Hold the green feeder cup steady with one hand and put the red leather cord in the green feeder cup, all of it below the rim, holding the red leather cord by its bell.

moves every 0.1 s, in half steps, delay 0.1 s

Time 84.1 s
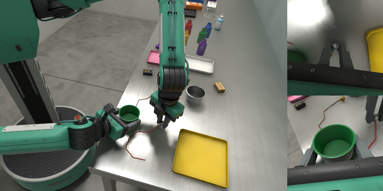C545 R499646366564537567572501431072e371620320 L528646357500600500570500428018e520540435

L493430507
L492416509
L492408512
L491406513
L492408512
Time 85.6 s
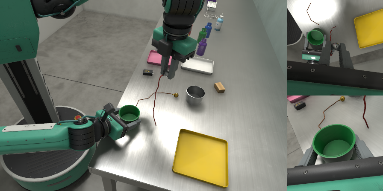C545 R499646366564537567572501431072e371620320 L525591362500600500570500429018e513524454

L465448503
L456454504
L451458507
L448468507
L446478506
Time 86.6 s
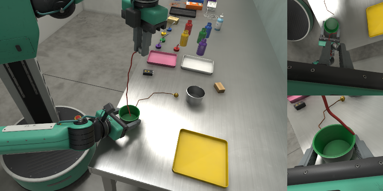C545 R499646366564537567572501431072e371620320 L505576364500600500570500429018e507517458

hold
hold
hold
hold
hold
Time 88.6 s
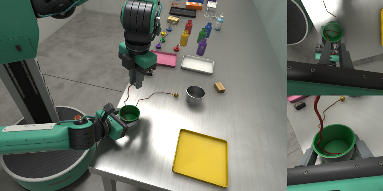C545 R499646366564537567572501431072e371620320 L502608364500600500570500429018e513525453

L497566500
L496568502
L494564500
L491560498
L486556495
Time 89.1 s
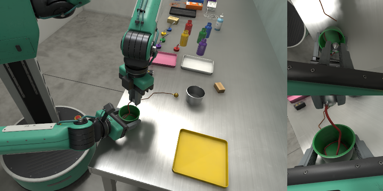C545 R499646366564537567572501431072e371620320 L502628364500600500570500429018e516529446

L483550492
L487544494
L491540498
L494536500
L496532499
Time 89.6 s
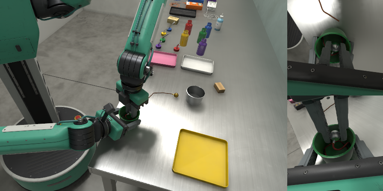C545 R499646366564537567572501431072e371620320 L499642363500600500570500428018e517532436

L496524499
L497514500
hold
L497500500
L497498500
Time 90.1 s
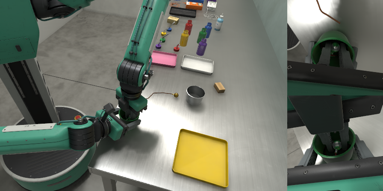C545 R499646366564537567572501431072e371620320 L499648362500600500570500428018e518534433

hold
L497498503500500500510
L497498503500500500508
hold
hold
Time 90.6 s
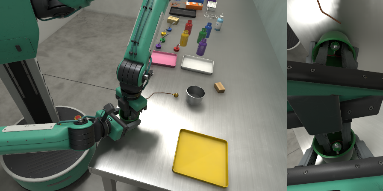C545 R499646366564537567572501431072e371620320 L498648363500600500570500428026e518535433

hold
hold
L499494499
L499486499
L497476500
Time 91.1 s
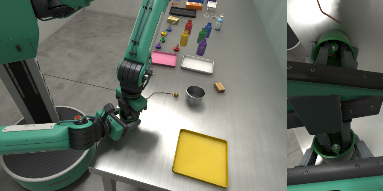C545 R499646366564537567572501431072e371620320 L498648362500600500570500428026e518535433

L499458501
L499446501
L497450500
L497460500
L496474502
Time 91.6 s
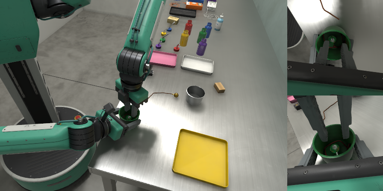C545 R499646366564537567572501431072e371620320 L499638362500600500570500428026e517531438

L496486502
L499494501
hold
hold
hold
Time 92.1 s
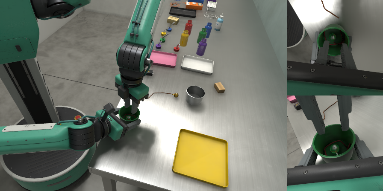C545 R499646366564537567572501431072e371620320 L499634362500600500570500428026e516530440

hold
R497498500499500499532 L496498502500500500540
L496498502500500500540
L497498500500500500540
L499496501500500500538
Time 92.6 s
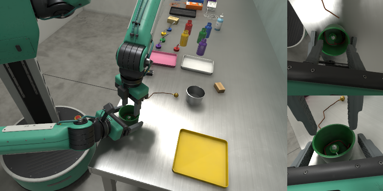C545 R499646366564537567572500431104e371620320 L498634362500600500570500429062e516530440

hold
hold
L497498500
hold
R497496500 L497500500
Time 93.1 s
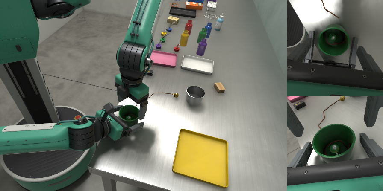C545 R499646366564537567572500431104e371620320 L499634362500600500570500428100e516530440

R490492493 L494510500
R479486481 L490522499
R464476465 L489538501
R452466452e458482454 L490546499
R445456445 L494538500
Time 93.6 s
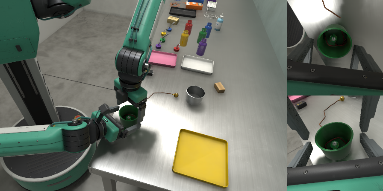C545 R495643362564537567572500431104e367619316 L497639362500600500570500428100e517531436

R446444443 L499528504
R452454454 L497510503499500499500
R461462465
R473476479500500500500
R487486488
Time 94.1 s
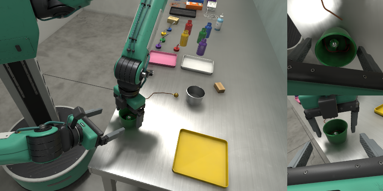C545 R482632349564537567572500431104e354613304 L497646362500600500570500428100e517533433

hold
hold
hold
hold
L497498500500500500467
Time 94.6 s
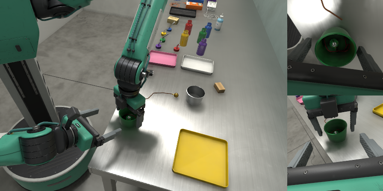C545 R481630347564537567572500431104e352613303 L497646362500600500570500428100e517533433

hold
hold
hold
hold
L499496501500500500492
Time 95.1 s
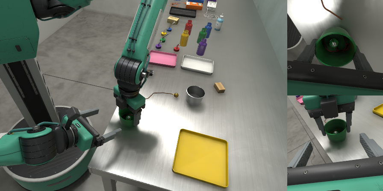C545 R481630347564537567572500431104e352613303 L497646362500600500570500428074e517533433

hold
L499490501
L499482501
L506470503
L517460502
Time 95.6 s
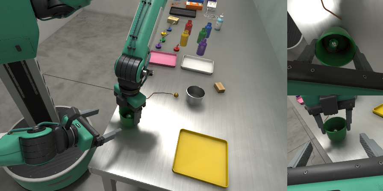C545 R481631347564537567572500431104e352613303 L497643362500600500570500428073e517533434

L540460504
L561468507
L581482508
L597492509
L601498510
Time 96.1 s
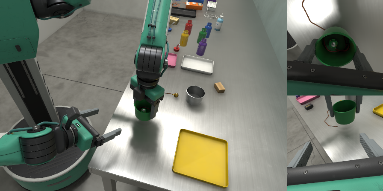C545 R481630347564537567572500431104e352613303 L514636363499600500570500428073e518534444

L600500509
L601498510
L601498510
L600498512
L595500510
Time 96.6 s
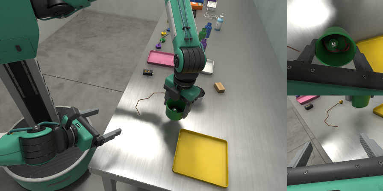C545 R481630347564537567572500431104e352613303 L542636365499600500570501428073e520540447

L581508508
L564518506
L541524505
L521528503
L506526503
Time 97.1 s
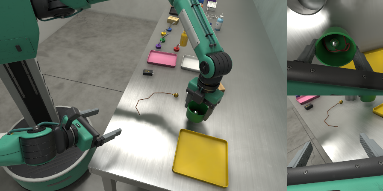C545 R481631347564537567572500431104e352613303 L560641367499600500570501428073e522545442

L499522501
L497512500
L497506500
hold
hold
L499498501
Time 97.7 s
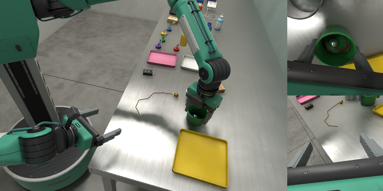C545 R481630347564537567572500431104e352613303 L561645366500600500570500428073e522547440

hold
hold
hold
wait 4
L497498500500500500527
L496498502
